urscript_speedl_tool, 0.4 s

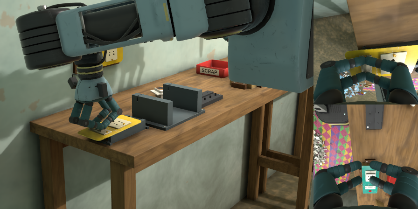R 265 290 1482, 0 100 0, -79 0 62, 14, tips 19 -15 109, 19 15 109, -19 15 109, -19 -15 110. L -138 409 1059, 10 99 -4, 73 -4 68, 0, tips 19 5 108, 19 -7 109, -19 -5 108, -19 5 108. Base. Camera 434, 0 31 95, 100 0 0

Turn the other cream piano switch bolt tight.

speedl(in_tool([0.000, 0.000, 0.000, 0.00, 0.00, 0.00]), a=5) # right
rq_move(224) # right
set_thumb([0.000, 0.000, 0.000]) # right
set_index([0.000, 0.000, 0.000]) # right
set_middle([0.000, 0.000, 0.000]) # right
set_ring([0.000, 0.000, 0.000]) # right
speedl(in_tool([0.001, -0.006, 0.000, 0.02, 0.00, 0.30]), a=5) # left
rq_move(255) # left
set_thumb([0.000, 0.000, 0.000]) # left
set_index([0.000, 0.000, 0.000]) # left
set_middle([0.000, 0.000, 0.000]) # left
set_ring([0.000, 0.000, 0.000]) # left
set_base([0.000, 0.000, 0.000])
